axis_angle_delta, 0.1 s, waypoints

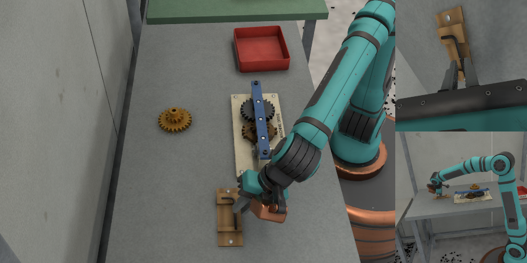R 475 591 41, 49 6 -87, -86 -11 -50, 14. Camera 469 1198 971, 11 -67 -73, -99 -13 -4

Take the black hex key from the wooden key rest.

position: 0.6 0.1 -1.0; rotation: 0.66 -0.69 0.30 0.1
